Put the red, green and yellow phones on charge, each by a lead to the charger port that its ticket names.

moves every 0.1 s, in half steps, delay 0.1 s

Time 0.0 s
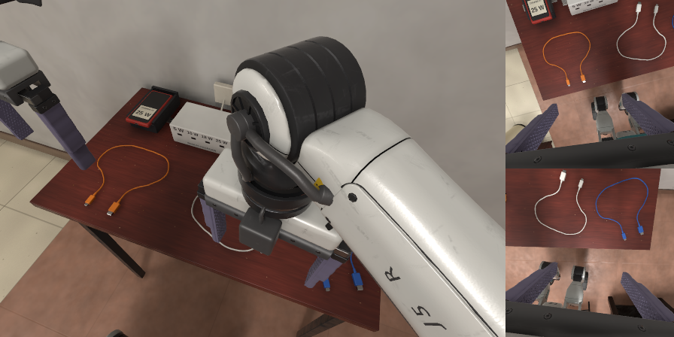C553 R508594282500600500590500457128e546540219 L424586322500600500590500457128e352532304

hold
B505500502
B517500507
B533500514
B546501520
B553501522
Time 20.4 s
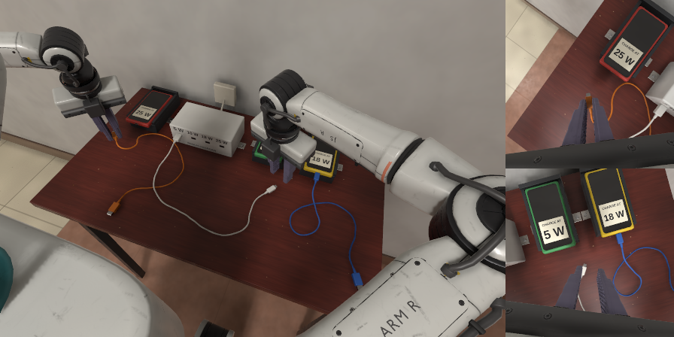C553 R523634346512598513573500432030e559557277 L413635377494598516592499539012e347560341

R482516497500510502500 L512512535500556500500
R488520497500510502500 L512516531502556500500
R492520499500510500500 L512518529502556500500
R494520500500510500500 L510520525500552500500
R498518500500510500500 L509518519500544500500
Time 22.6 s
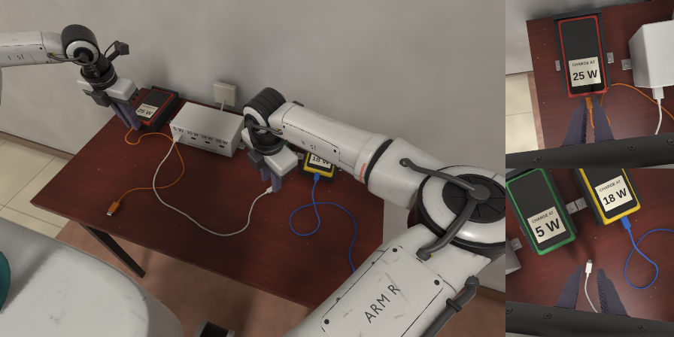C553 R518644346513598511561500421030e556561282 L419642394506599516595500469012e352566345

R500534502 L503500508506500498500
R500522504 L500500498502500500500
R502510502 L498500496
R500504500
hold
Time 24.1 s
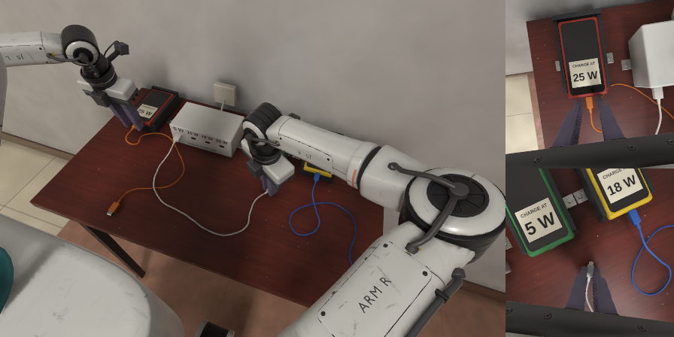C553 R518651346513599511561500421012e556564284 L419641393506599516595500469030e351566344

R500490500500496500500 L499474490500480500500
R500490500500492500500 L497470484500466500500
R500488502500490500500 L496472476500452500500
R500484502500490500500 L498476466500446500500
R500484502500490500500 L499484460500444500500e506478496
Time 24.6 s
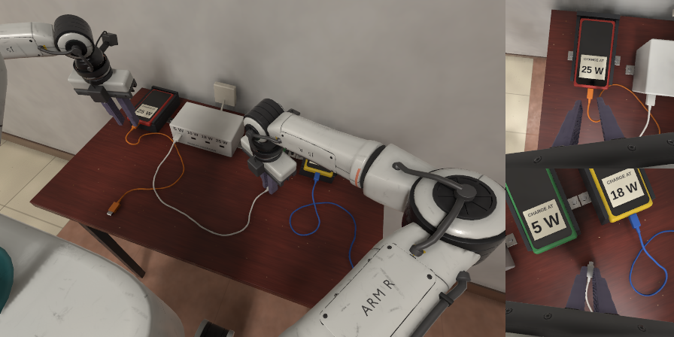C553 R518648346513599511565500424012e556563283 L418634389501598517600500498030e351563343

R498486502500488500500 L499490458500442500500e506478496
R498486502500488500500 L499494456498442500500
R498486502500488500500 L499496454498442500500
R498486502500490500500 L499498454500442500500
R498486504500490500500 L499500454500440500500
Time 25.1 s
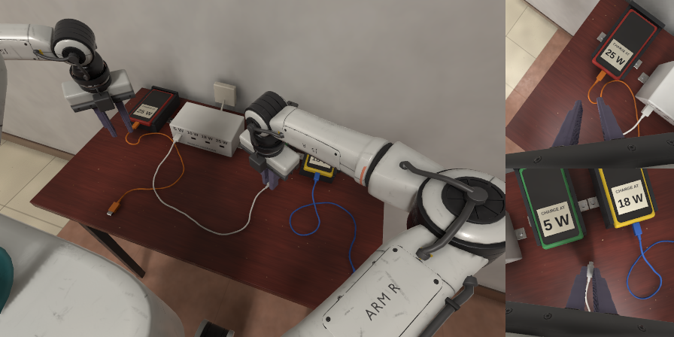C553 R518644347511599513573500432012e557562282 L418632377492598515587500550030e353558343

R498488504500488500500e496488500 L499500454498440500500
R498488504500488500500e496488500 L501500454498442500500
R496486506500488500500 L501500454500442500500
R495488508500490500500 L501500452500442500500e508486499
R495490508500490500500 L501502452500442500500e506488498
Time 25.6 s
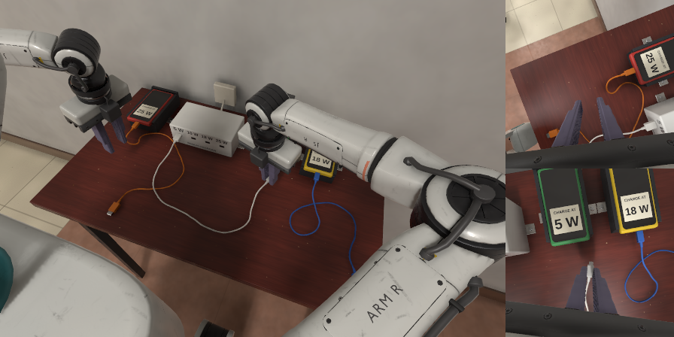C553 R517641348510599514580500440012e557560281 L418632364485598509547499588030e355556343

R493490508500488500500 L501502452500442500500e504490498
R493492512500488500500 L501500452500442498500e502490496
R493496512500488500500 L501500454498442498500e500490496
R491500511500488500500 L501502454498442500500
R491500511500490500500 L503502452500442500500
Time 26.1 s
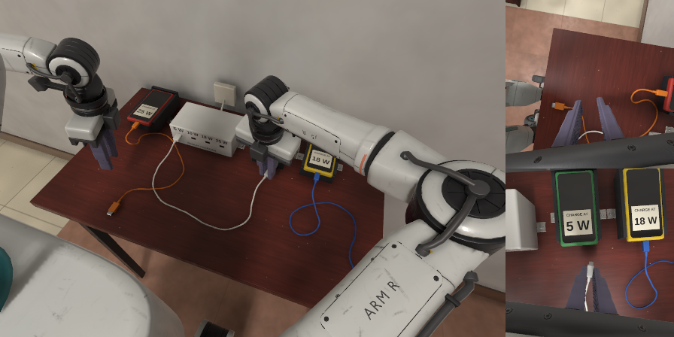C553 R515639351508599515586500449012e556559282 L418632351483599499495500600030e356552342

R493502514500490500500 L503502452500442500500
R493502514502488500500 L503502454500442500500
R493504514502488500500 L503506454498442500500
R495504512500488498500 L503510454498442500500e492494493
R497506512500488498500 L505516458500442500500e492492493
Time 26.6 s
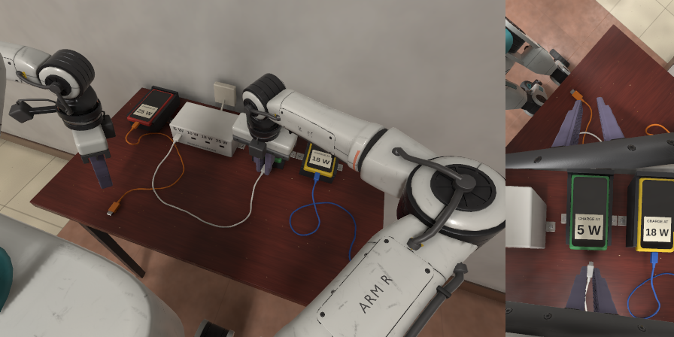C553 R513639354507598516591500459012e554560285 L419633338486599490443500582030e355551341

R499506512500490500500 L505522462500442500500e492496495
R501508510500490500500 L504526474500442500500
R500508506500492500500 L503526486500444500500
R500506504500494500500 L502522494500456500500
R502502504 L500516498500472500500
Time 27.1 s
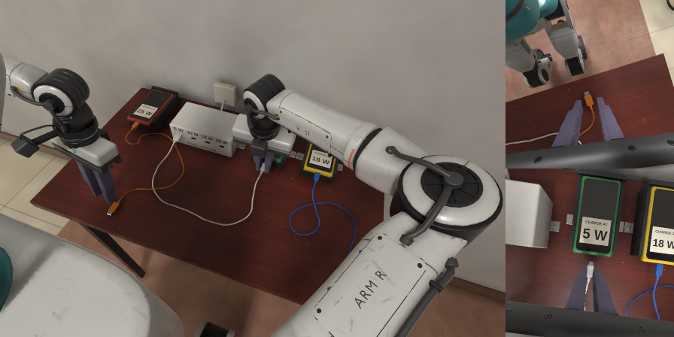C553 R513641357506598516594500467012e553562286 L420639331492599485409499542030e353551340

L500508500500486500500
hold
hold
R502502506
R503502512
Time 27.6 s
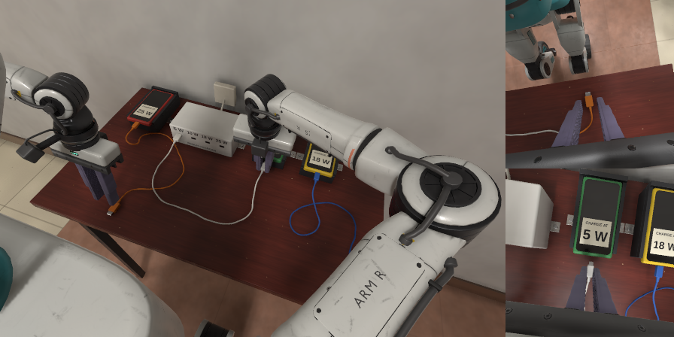C553 R513642357506598517595500468012e553562286 L420641331494599484406499534030e353552340

R505500516
R505500516
R507500516502500500500
R507500518504500498500 L500504502
R510502525506500498500 L504516504498498498500
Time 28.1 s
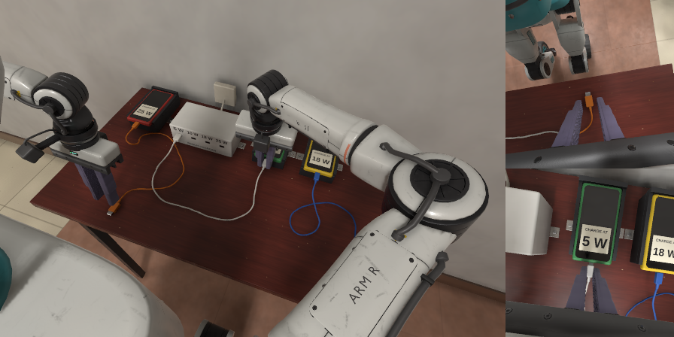C553 R514642361505599516595500468012e552563288 L420641331494599484406499534030e353552340

R510502531508500499500 L506528504498496498500
R508502525 L504536504
R509502523 L502538504
R505500510504500498500 L502532504
R500500500502500500500 L502524502
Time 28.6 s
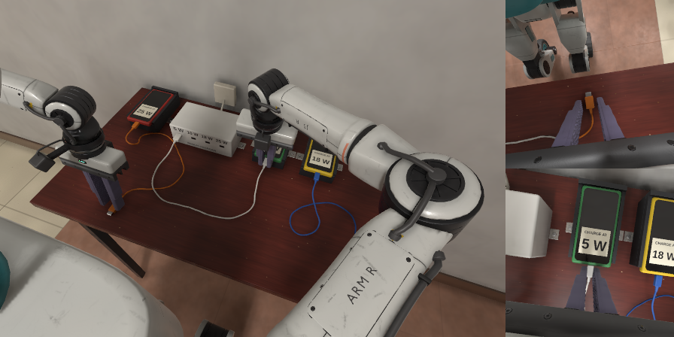C553 R515642362506599516595500468012e551564289 L420649331495598484405500532030e354555342

R500500498
hold
R500500500500500500500
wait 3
R500500498500500500518 L500500500500500500470
hold
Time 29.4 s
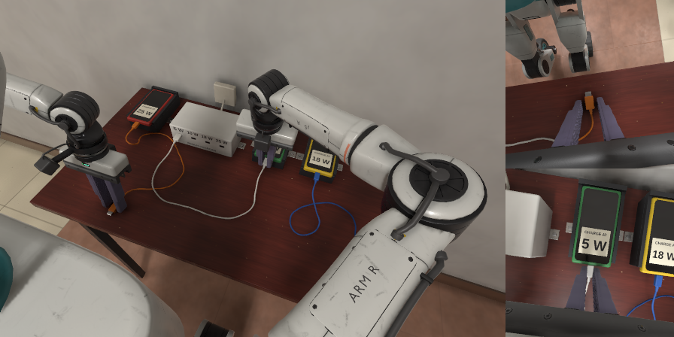C553 R515642362505598517595500468012e552563288 L421651332495599484405500532030e354556343

hold
R500500500
hold
hold
R500494498 L500496500
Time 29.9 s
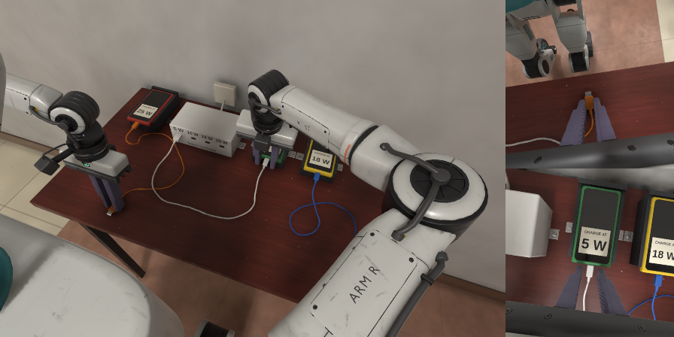C553 R515642361505598517595500468030e552563288 L421651332495599484405500532016e354556343

R498482496500504500500 L502486502500502500500
R501472490500512500500 L506474502500510500500e506484496
R507466482500522500500 L508466505500526500500e512478497
R516466473500534500500 L510460507500540500500
R525474462500542500500 L513458509500550500500
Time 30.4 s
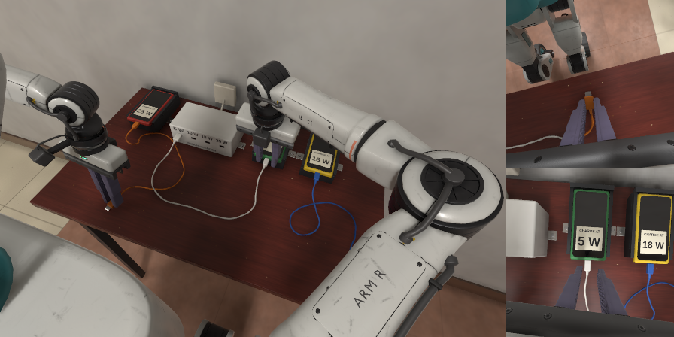C553 R516635359507598516590500457030e552560286 L422645332493599485411500545016e356554343

R531484456498546500500 L521462513500554500500
R535492452498546502500e520484467 L527466516500556500500
R535496452500546502500 L533474518500556500500
R535498452500548500500 L537482520500556500500
R535500452498548500500 L541490521500556500500
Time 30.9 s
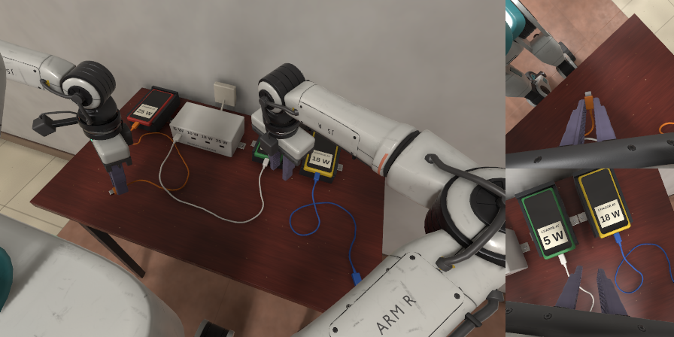C553 R524632346513598512564501423030e558556278 L429636336486599490444501583016e364550344

R535500454498546500500 L543496523500556500500
R535500452500546500500 L543498523502556500500e550498507
R535500452500546500500 L543500523500556500500e548500505
R535500452498546500500 L544500525500556498500
R533502452498548500500 L544500525500556498500
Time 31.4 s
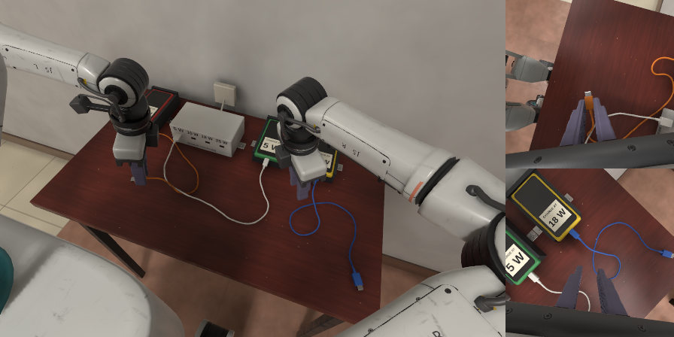C553 R534632333517598505524501403030e563556269 L441635342482598498494501600016e378551347

R533500452500548500500e516498463 L543500523500556500500
R533500452500546500500e515498463 L545500523502556500500
R533500452500546500500 L545500523502556498500
R533502452498546500500 L545500523500556498500
R533500452498548500500 L545500523500556500500
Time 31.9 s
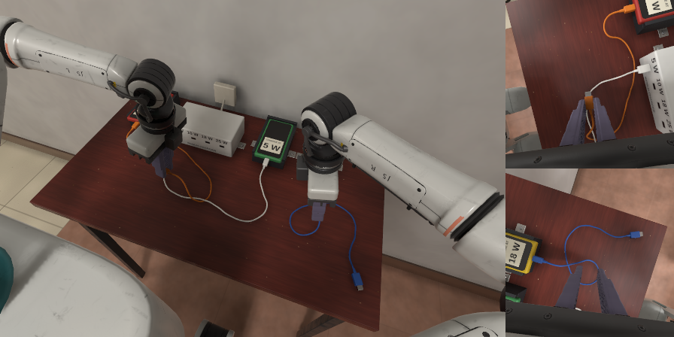C553 R543632320517599497480501402030e568557258 L453635349485599508546500589016e389553348

R533500452500548500500 L545502523500556500500
R533500454500546500500 L547500523500556498500
R533502454500546500500 L547498523500556498500
R533502454500546500500 L545500521500556500500e526504498
R533502452498546500500 L547502523502558500500
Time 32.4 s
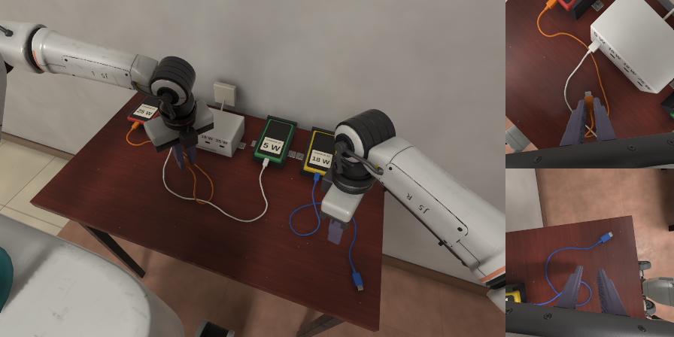C553 R552632307514599490439500420030e572561246 L465635355491599514585500553016e397557348

R531502452498546500500 L545504523502558500500
R531504454500546500500 L542508525500556498500
R531510456500546500500 L540512527500556498500
R531516456500548500500 L538516529500556500500
R524524464498548500500 L530522526500554500500
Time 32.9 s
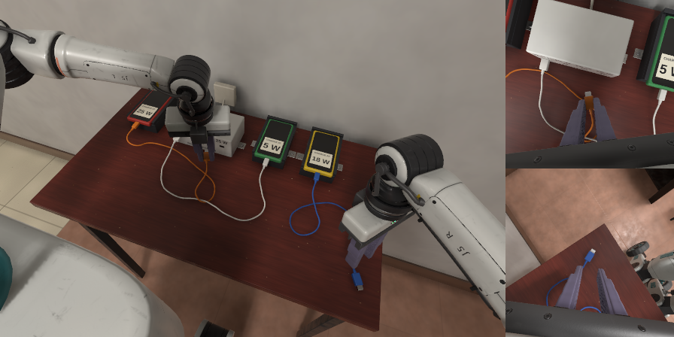C553 R560634294508599485411500454030e574567233 L477637362500599517600500503016e402560348

R516530477498546500500 L518522525500550500500
R507530490500540500500e499504492 L509520521500538498500
R500524496500528500500 L505516514500522498500
R500512500500516498500 L503510508502510500500
R500506500
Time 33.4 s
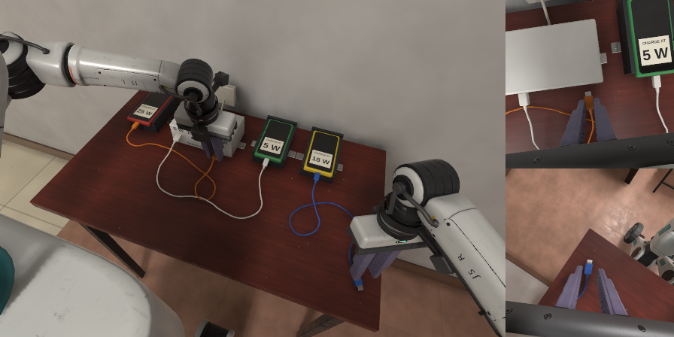C553 R563641290502599483401500488030e574571227 L481642367506599516595500469016e403566349

hold
hold
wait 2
L503500508
L505498516
L507500516
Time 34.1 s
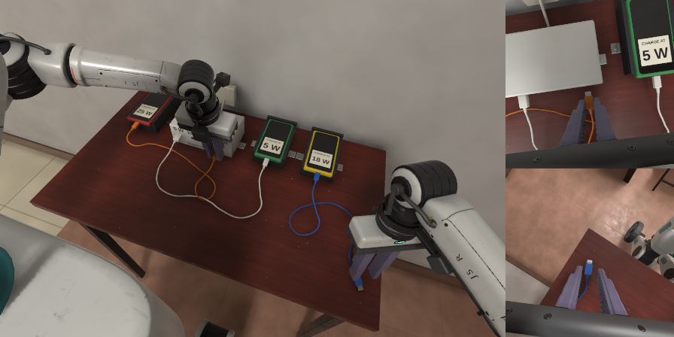C553 R563641290502599483401500489030e574571227 L481642368505598517595500468016e404567349

L507500516
L507500516502500498500
R500502500 L507502520504500498500
R502512502 L506502524506500498500
R504526506500500502500 L508502529
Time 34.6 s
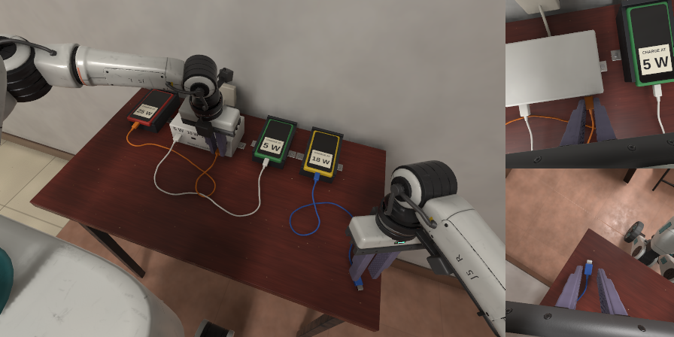C553 R563641290502599483401500489030e574571227 L483642371505599516595500468016e405568349

R504536506e501510508
R502540502e502514504
R502534502e502512500 L501500510504498496500
R502522502 L498500498500498498500
R500512502 L498500496
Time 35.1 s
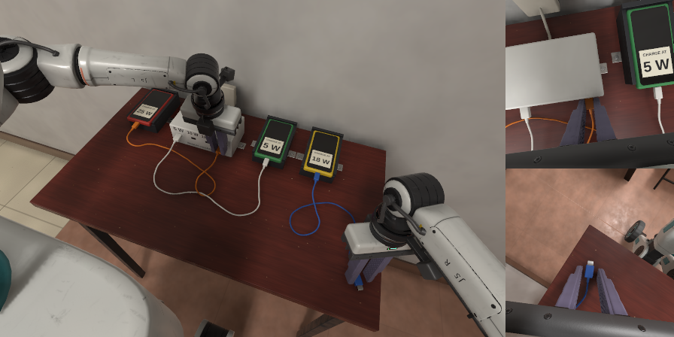C553 R563650290501599483401499489030e575574228 L483642372505598517595500468016e406568349

L498500496
hold
hold
R500498500500500500470 L498500496498500500514
hold
hold
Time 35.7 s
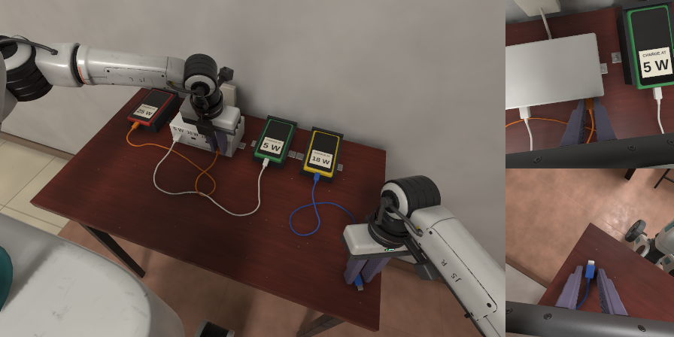C553 R564651290501599483401500489030e575574228 L483642372506598516595499468016e405567349

L498500496500500502500
hold
hold
R498490500 L498494498
R496472504 L498484496
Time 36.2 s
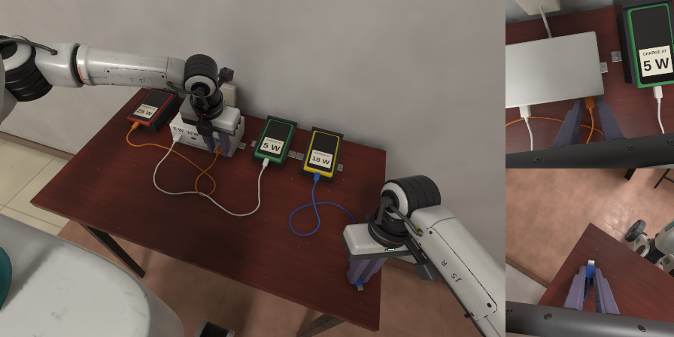C553 R563651290501599483401500489016e575574228 L483642372505598516595500468030e405567349

R489454509500490500500 L496472496
R481440517500474500500 L490466495
R464440528498460500500 L478464497
R447452541498450500500e494458556 L466466498
R436470552500444500500e489456567 L458472499
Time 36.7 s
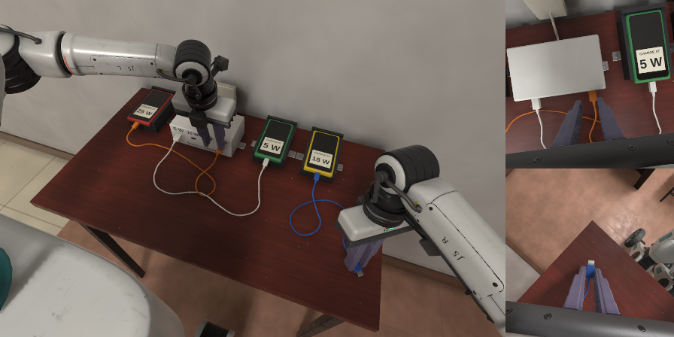C553 R557637295505598483405500467016e575570233 L479634371505598517595500468030e402563349

R430486555500444500500e485462573 L454476499e454480503
R428498555500444500500e483468579 L452482501e452482501
R428502557502444502500e477474579 L450486503
R426500559502444502500 L448488503
R426500559502444502500 L450488503
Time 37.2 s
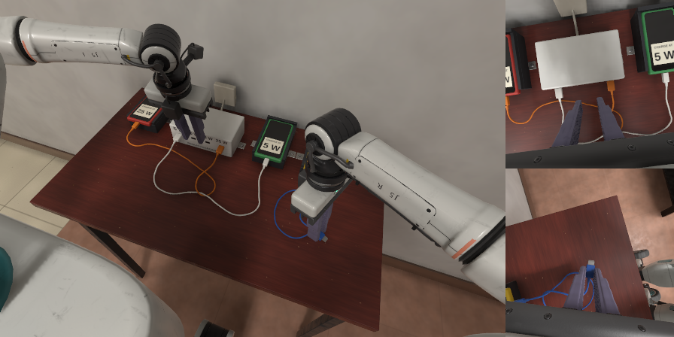C553 R538635311513598488435499424016e570560253 L466629371506598517595500468030e390559350

R426500557500444500500 L450490503
R428500559500446500500 L450490503
R428500559502446500500e457488567 L450488505
R428500557502444502500e456490561 L450488503
R426500557502444502500e452494561 L450490503
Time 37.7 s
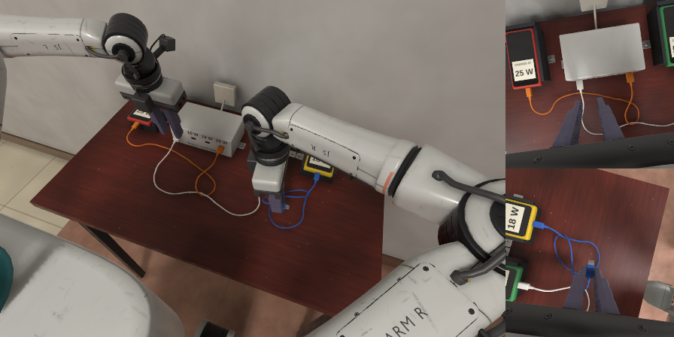C553 R518635327517598497483500401016e560556275 L453625372506598517595500468030e376558349

R426500559500444500500 L448490503
R424500559500444500500 L448490505
R424500557502444502500 L450490505
R426498559502444502500 L450488503
R426500559502444500500 L450488503
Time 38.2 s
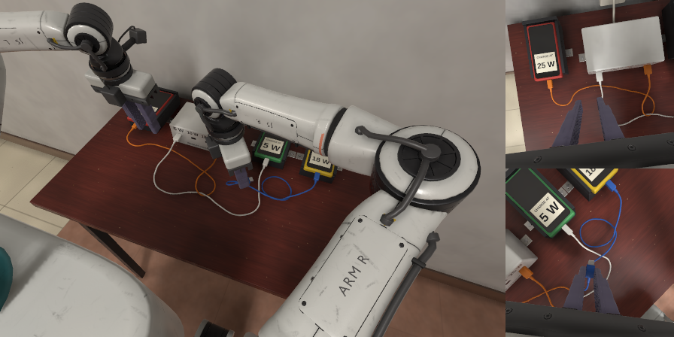C553 R498635343516599505535499407016e546556291 L439623373506598517595500468030e363558347

R424500559502444500500 L448490503
R424500557500444500500 L450490503
R426502559500444500500 L450490503e459500479
R428508561502444500500e440514532 L450490503e459500477
R442514560502446500500 L452490503e461504479
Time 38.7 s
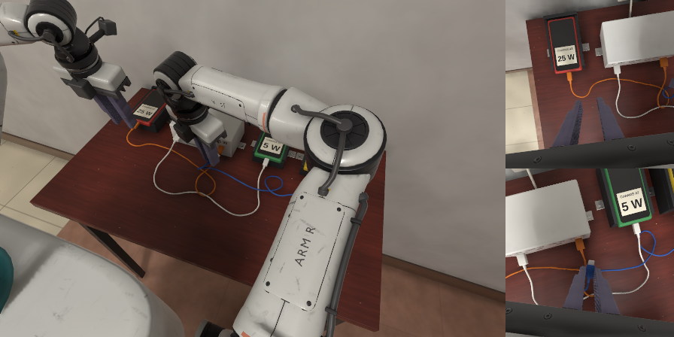C553 R477635359511599512578499437016e530560303 L425620374506598517595500468030e350559342

R464526554502450500500 L458490503
R485532543502462502500 L470494502
R498528530502478502500 L480496501
R503516516500490500500 L486498501
R502506506
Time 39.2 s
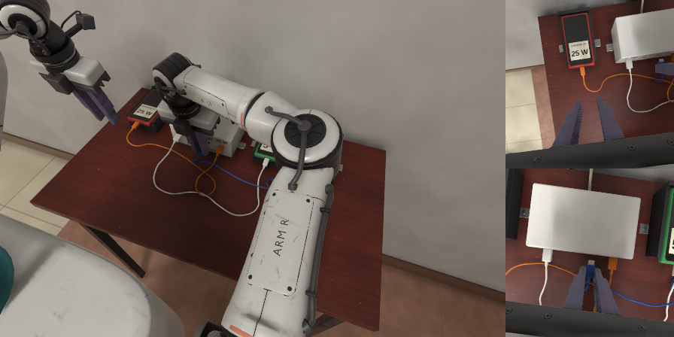C553 R471642371505599516594500467016e521566308 L416618374506598516595500468030e342560338

hold
R500500500502500500500
hold
R502500500
hold
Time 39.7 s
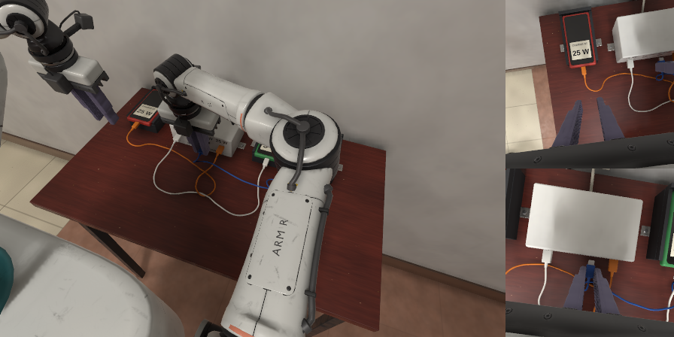C553 R471642371505598516595500468016e521567308 L415618374505599516595500468030e342561337

hold
R502502504
R503502510
R503500514
R505500516
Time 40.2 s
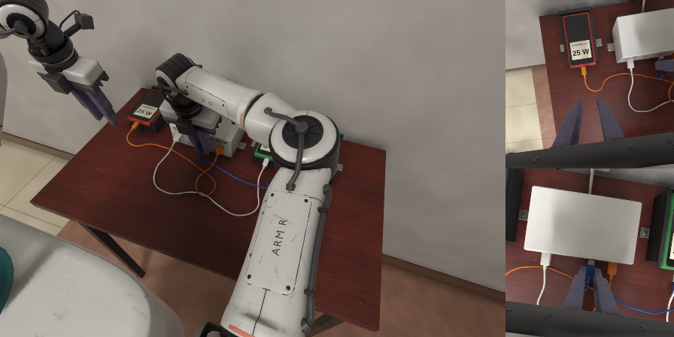C553 R472642373505599516595500468016e521567308 L415618374505599516595500468030e342561337

R507500518504500498500
R509502521
R510502527
R510502525504500498500
hold
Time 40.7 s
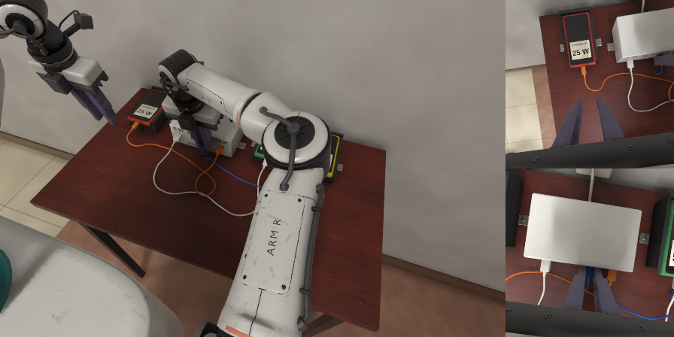C553 R472642376506599516595500468016e518568309 L415617374505598517595500468030e342561337

R507502515
R502502502504502500500
R500500496500502502500
R500500494
hold
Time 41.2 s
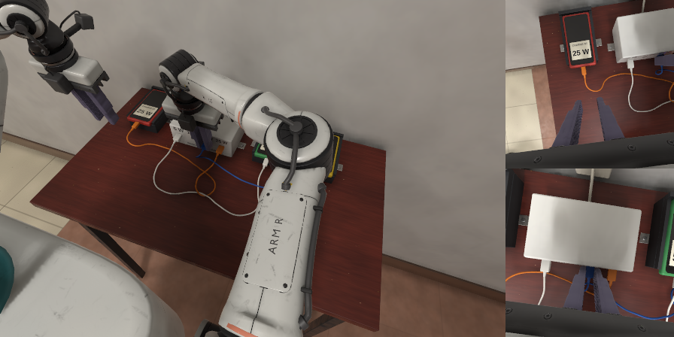C553 R472642375505599516595500468016e519568309 L415618375505599516595500468030e342561338

hold
R500500500500500500500
hold
hold
hold
R500500498500500500514
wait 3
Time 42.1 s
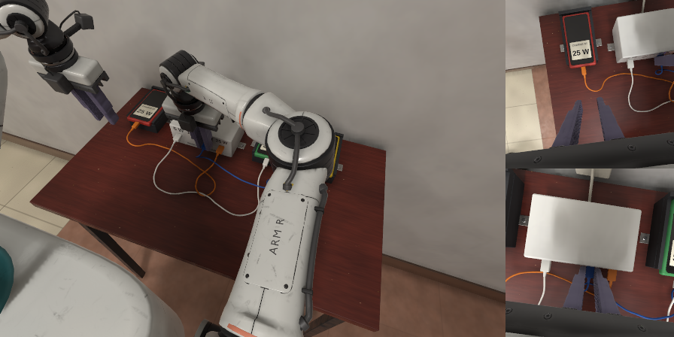C553 R472642375505598517595501468026e520568309 L415618374505599516595500468030e342561337

R500498500
R498484494498500500500
R497466488
R492450475
R488440463
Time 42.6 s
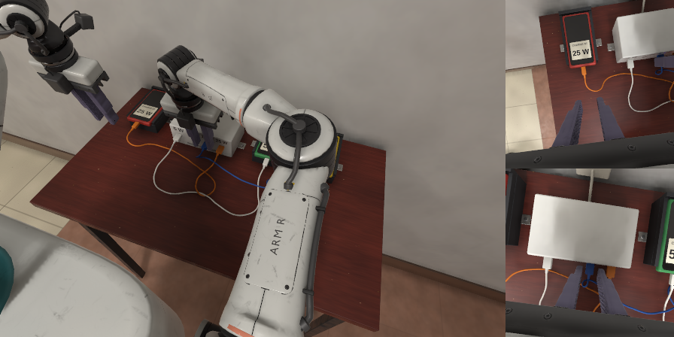C553 R472639374505599516595500468030e520566308 L415618374505599516595500468030e342561337

R483436449
R480438437
R480448439
R482458445
R485470459
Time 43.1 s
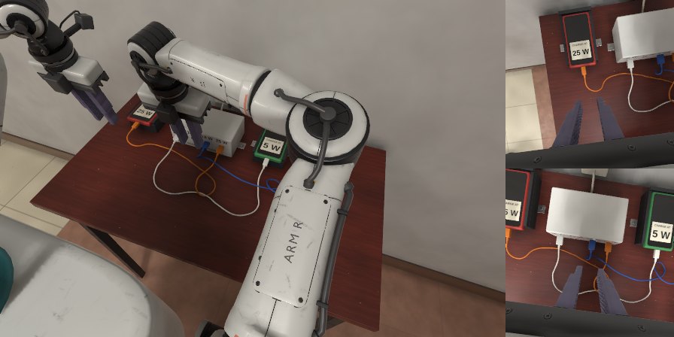C553 R467623360505598517595500468030e524556304 L415618374505599516595500468030e342561337

R490480469
R495490484
hold
hold
hold
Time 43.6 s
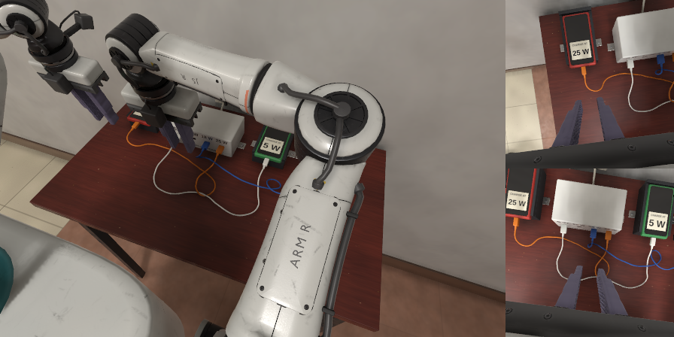C553 R465618353505599516595500468030e525552302 L415618374505599516595500468030e342561337

R500500500
hold
R500500502
hold
R500500502
hold
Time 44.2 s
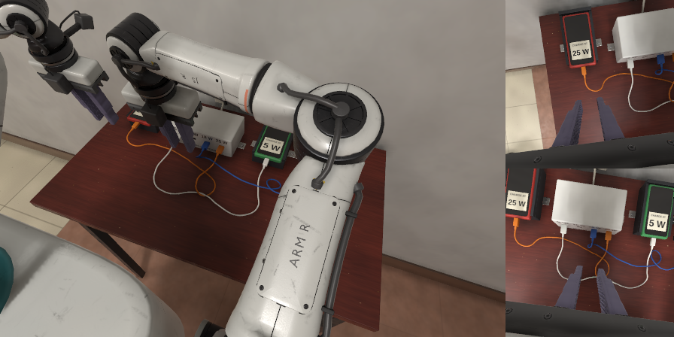C553 R465618353505599516595500468030e525552302 L415618374505599516595500468030e342561337

hold
hold
hold
hold
hold
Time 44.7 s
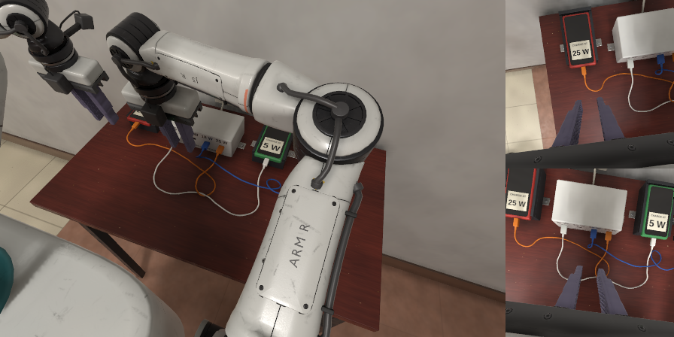C553 R465618354505599516595500468030e525552302 L415618374505599516595500468030e342561337

hold
hold
hold
hold
hold
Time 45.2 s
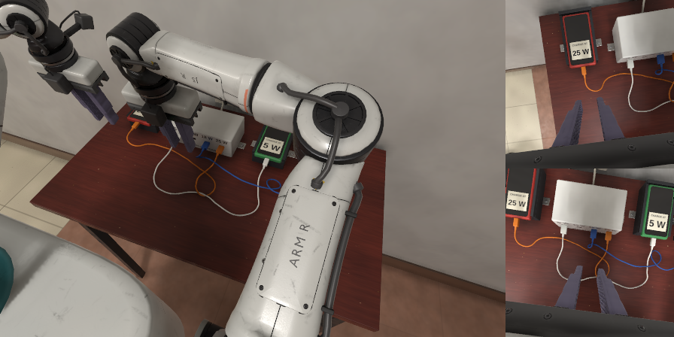C553 R465618354505599516595500468030e525552302 L415618374505599516595500468030e342561337

done
